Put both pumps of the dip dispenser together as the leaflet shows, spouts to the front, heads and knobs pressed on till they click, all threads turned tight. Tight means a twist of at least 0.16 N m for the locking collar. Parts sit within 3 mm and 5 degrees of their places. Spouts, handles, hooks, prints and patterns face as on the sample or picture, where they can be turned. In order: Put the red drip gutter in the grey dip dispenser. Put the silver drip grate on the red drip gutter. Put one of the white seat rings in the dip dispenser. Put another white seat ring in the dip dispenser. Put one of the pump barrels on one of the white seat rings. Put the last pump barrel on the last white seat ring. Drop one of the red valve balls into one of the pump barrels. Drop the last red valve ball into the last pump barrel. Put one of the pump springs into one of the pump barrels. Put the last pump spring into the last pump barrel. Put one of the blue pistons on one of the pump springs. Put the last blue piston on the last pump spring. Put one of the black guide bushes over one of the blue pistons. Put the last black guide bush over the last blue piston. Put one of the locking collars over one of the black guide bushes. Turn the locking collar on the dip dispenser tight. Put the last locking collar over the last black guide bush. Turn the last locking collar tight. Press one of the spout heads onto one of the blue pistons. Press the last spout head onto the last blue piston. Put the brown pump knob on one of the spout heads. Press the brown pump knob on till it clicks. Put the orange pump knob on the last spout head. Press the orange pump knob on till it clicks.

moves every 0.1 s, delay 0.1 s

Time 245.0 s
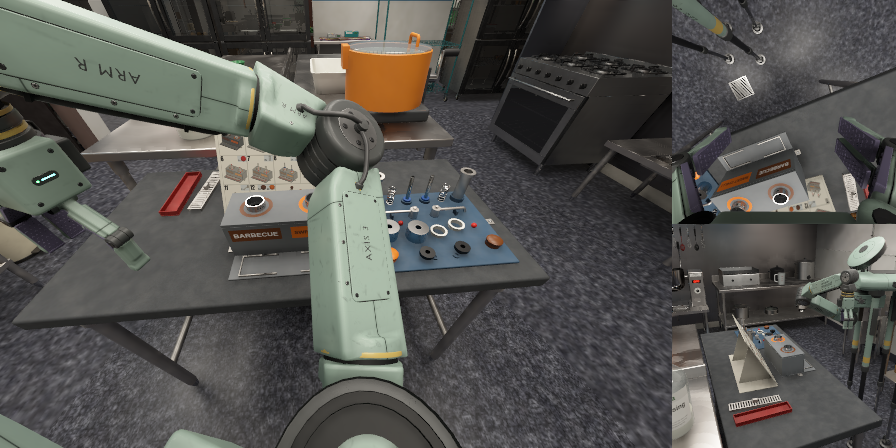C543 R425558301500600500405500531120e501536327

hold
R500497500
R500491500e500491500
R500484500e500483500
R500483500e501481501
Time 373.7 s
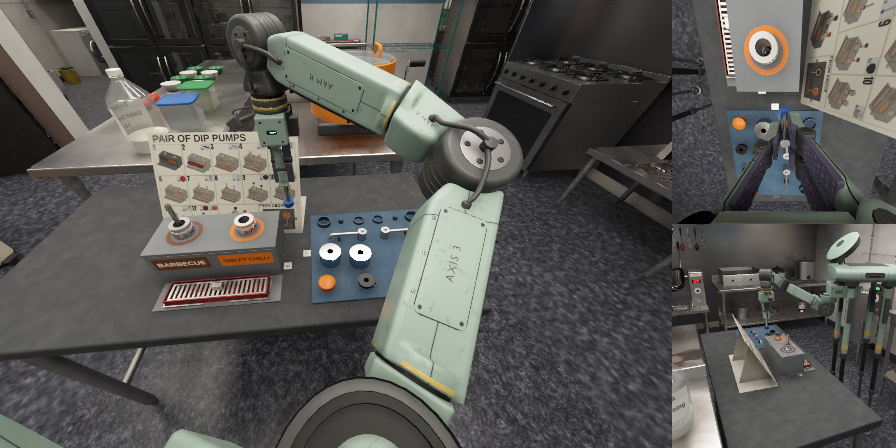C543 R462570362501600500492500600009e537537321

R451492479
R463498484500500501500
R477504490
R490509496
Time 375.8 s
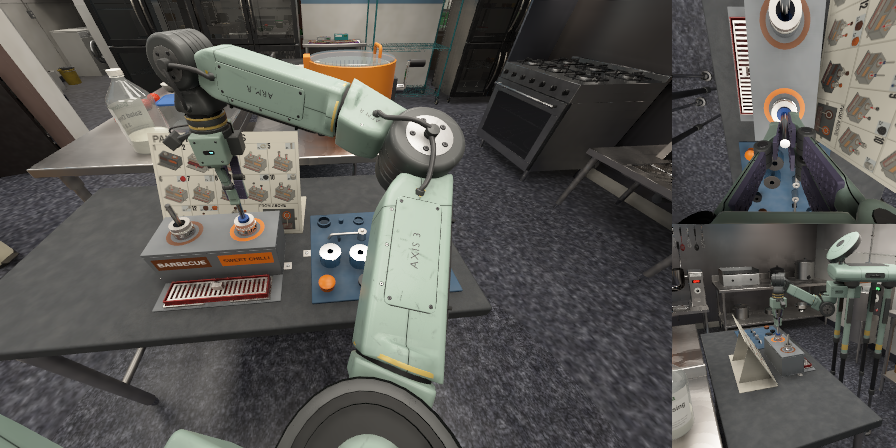C543 R445578356500600500492500600009e528538325

R500521500
R500516500
R500512500
R500509500
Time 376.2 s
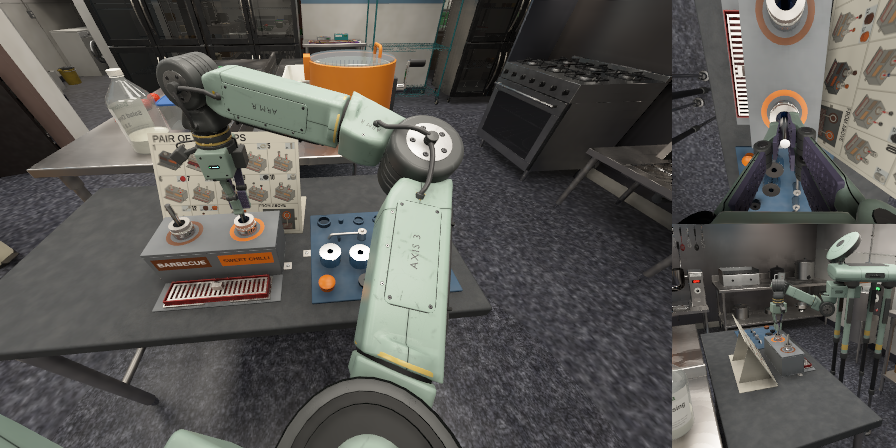C543 R445584356500600500492500600009e529541326

R500508500500500500513
hold
R500503500
hold
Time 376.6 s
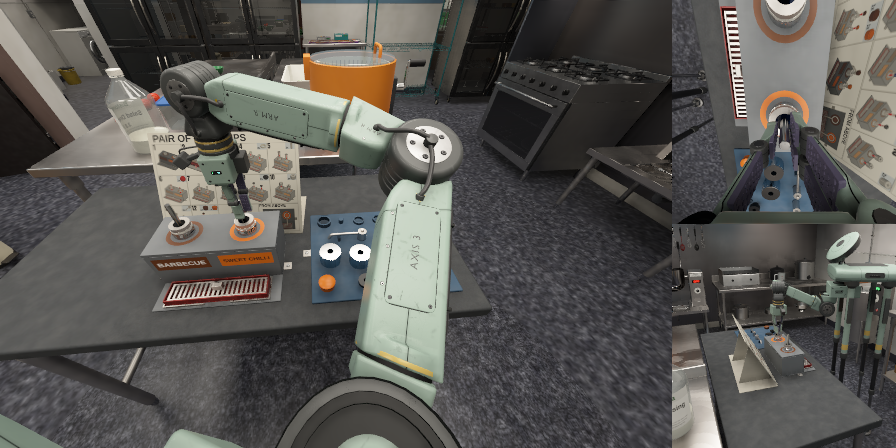C543 R445586355500600500492500600022e529542326

hold
hold
R500491500
R500481500
R501471500
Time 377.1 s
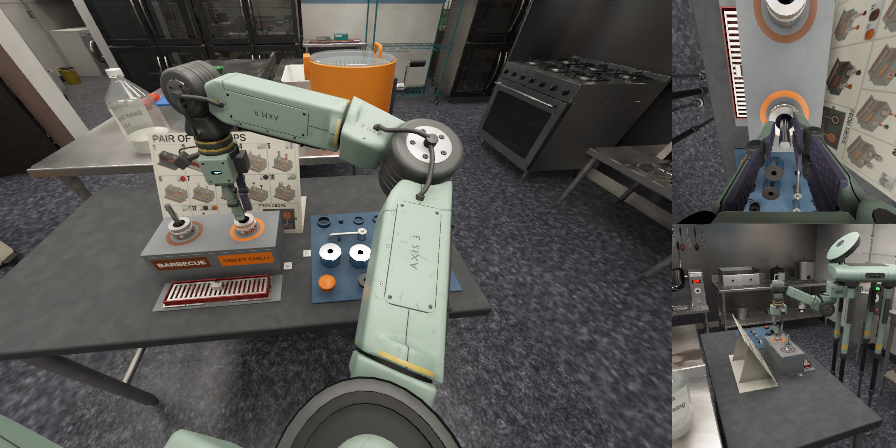C543 R445582355500600500492500600022e529540326

R505468499500502500533
R519476494500506500500
R535490490500511500500
R548504486500514500500
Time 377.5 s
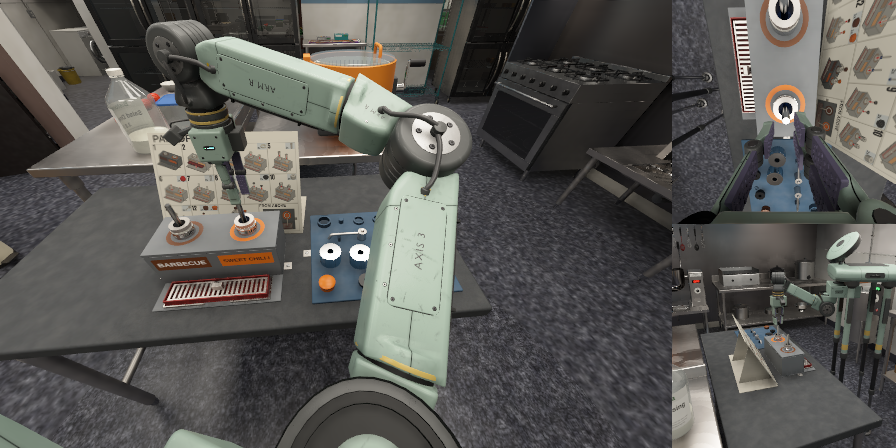C543 R451573354500600500498500600032e534535321

R555514485499516500500
R556521484499517500500
R555525484499517500500
R553528484499516499500
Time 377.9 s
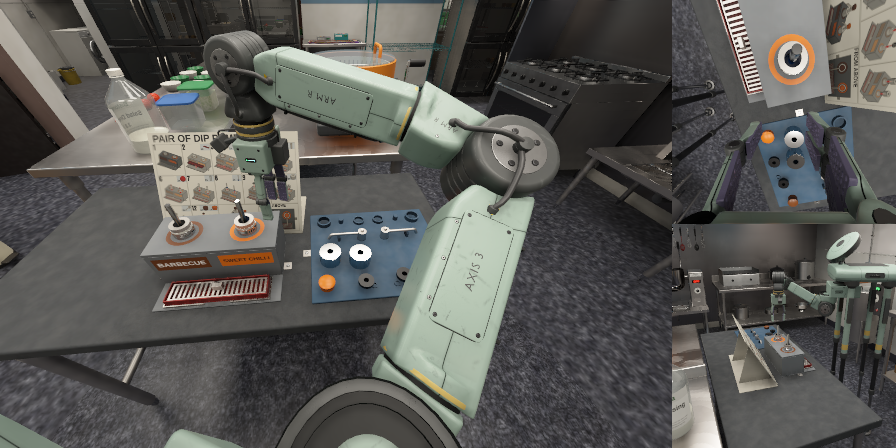C543 R473579347499600501521500598055e556538310

R553530485499516499500
R552531485499516500500
R550532485500515500500
R548534486500515499500
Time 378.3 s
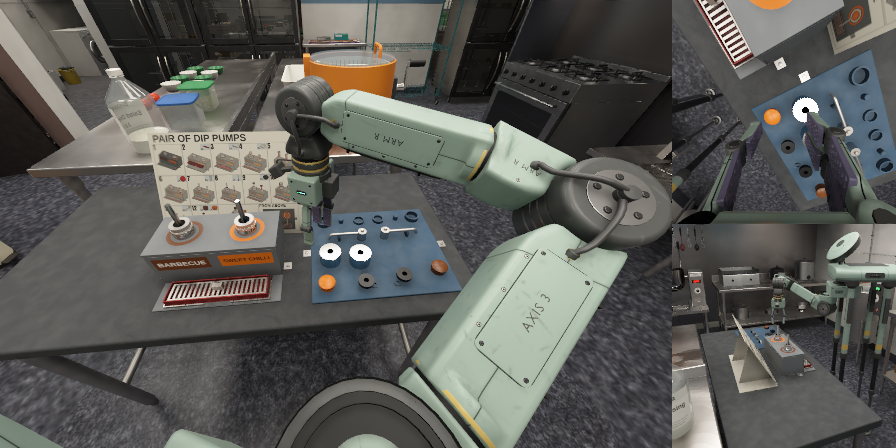C543 R495591341499600500543500590055e575545294

R547536486499514499500
R543538488499513500500
R538539489500511500500
R525533493500508500500
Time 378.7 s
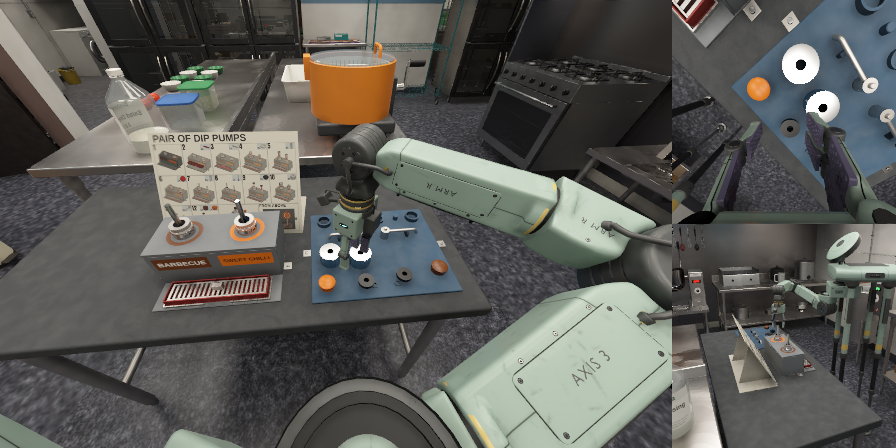C543 R514607335499600500560500580055e586554278

R514527496
R505518498500502499500
R502512499
R500506500
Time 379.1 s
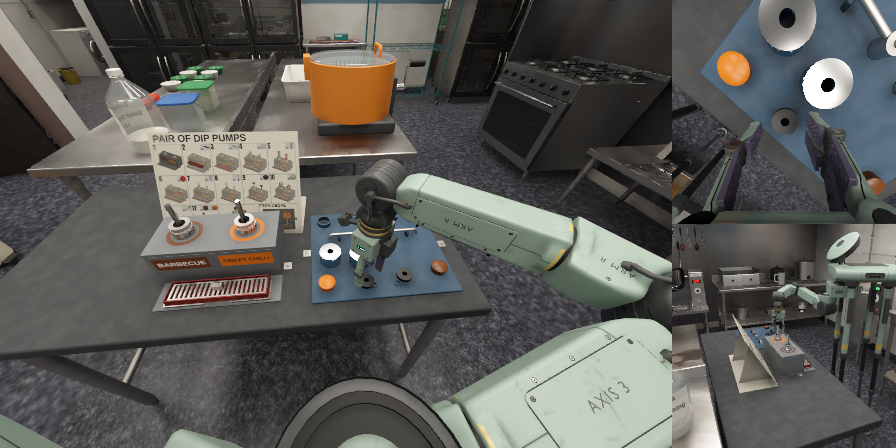C543 R519618333500600500565500576055e589558275

hold
hold
hold
R501506500
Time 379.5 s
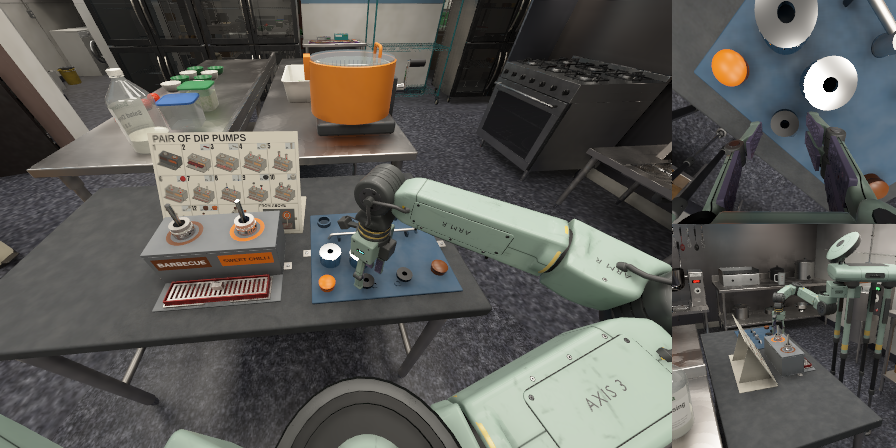C543 R519618333500600500565500576055e588558275

R501512500
R500513500
R500510500500500500475
hold
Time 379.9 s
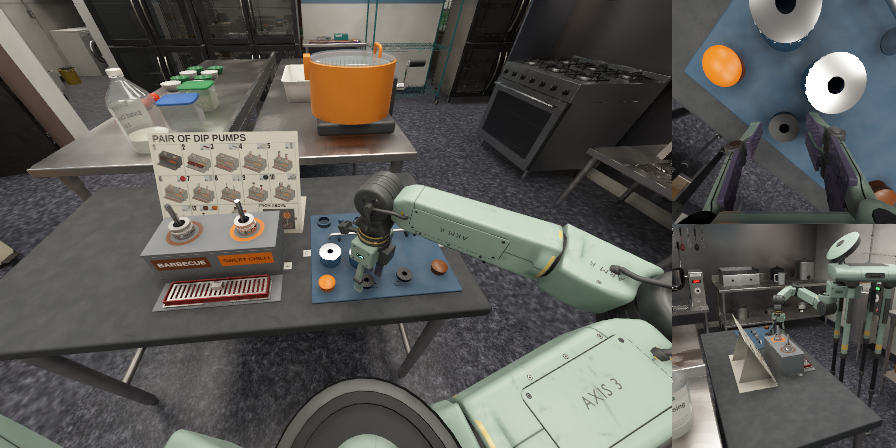C543 R520623333500600500565500576052e589560275

R500502500
hold
hold
hold
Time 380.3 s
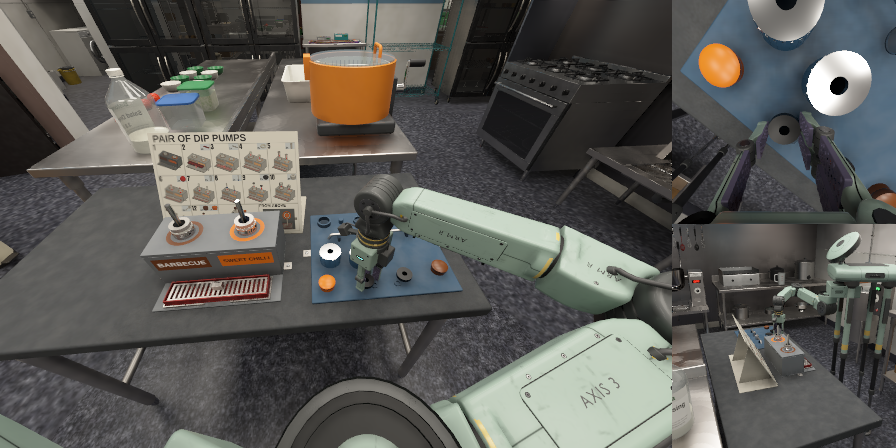C543 R519623333500600500565500576038e589560276

hold
hold
R500500500500500500490
hold
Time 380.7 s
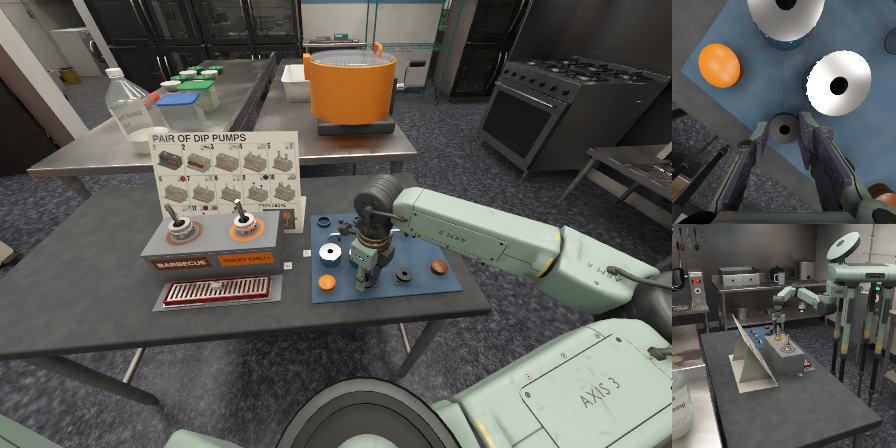C543 R519623333500600500565500576037e589560275

R500499500
R500491500
R498481500500499500500
R491465501500498500500
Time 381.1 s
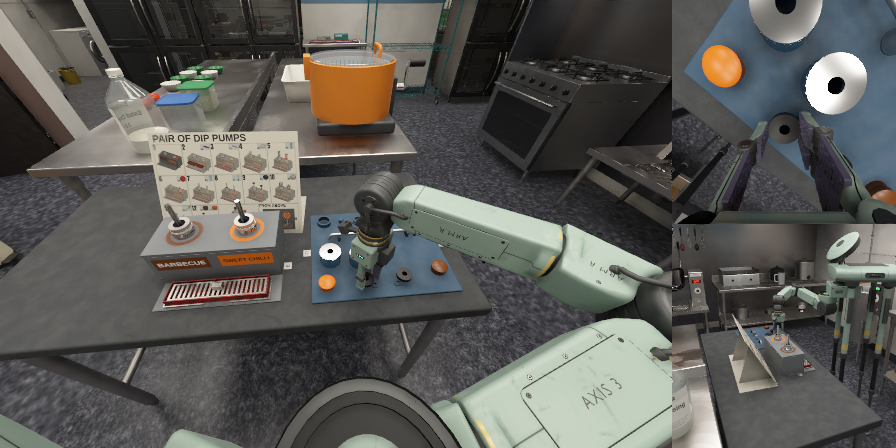C543 R519618333500600500564500577037e589559275

R483453503500496500500
R473450505500494500500
R463452506500493500500
R455457507499492500500
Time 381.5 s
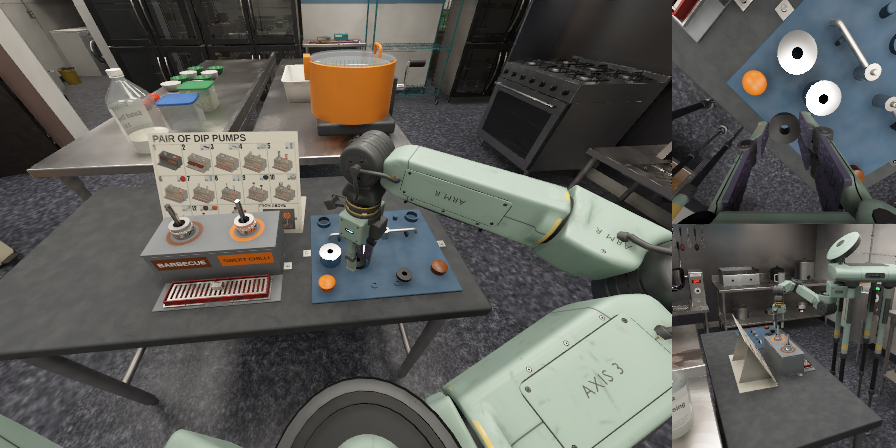C543 R509600335500600500559500581037e582548283

R451460508499490500500
R448464509500489501500
R446467509500489501500
R444471509500489500500e457490541
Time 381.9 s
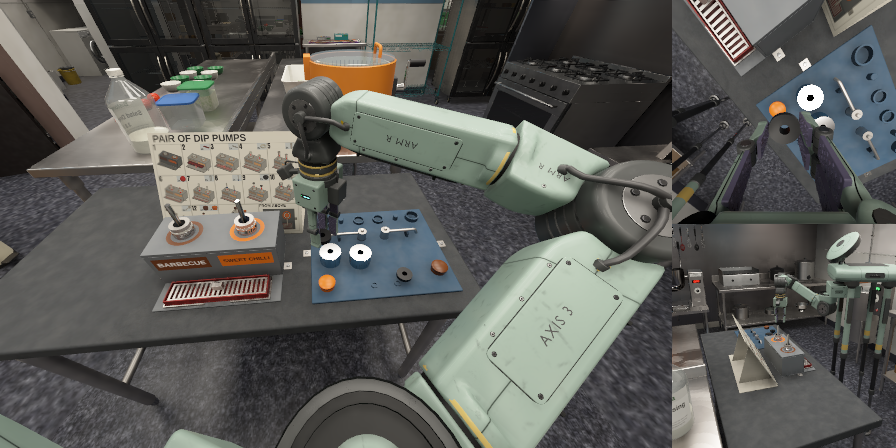C543 R487584339500600499546500589037e567538299

R444474509501489500500e454501544
R443477509501489501500e451499539
R441478510500488501500
R440480510500488500500
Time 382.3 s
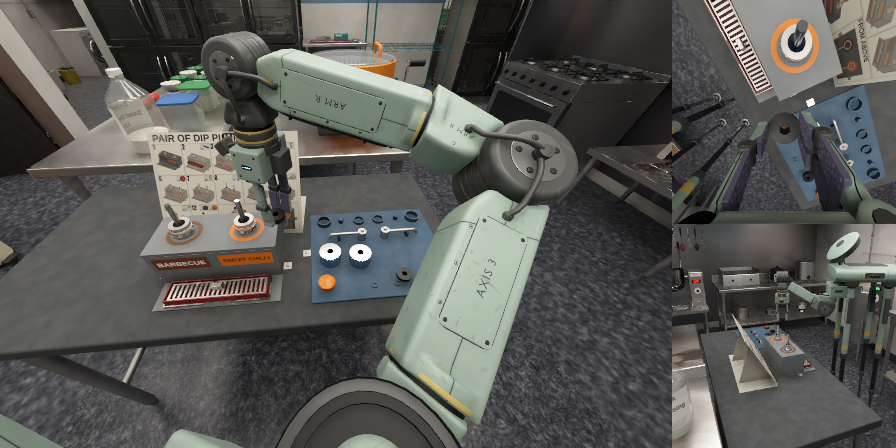C543 R460572344500600499528501596037e546536316

R442482509501488500500
R441484510501488501500
R441487510501488501500
R440490510501488501500
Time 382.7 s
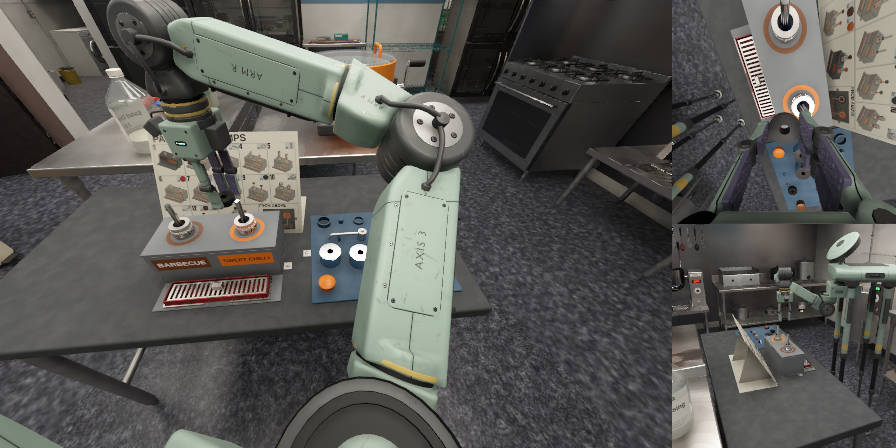C543 R438566347501600499513501599037e521532324

R439492511501488501500
R442498510501488501500
R447504509501489500500
R462511507501492500500
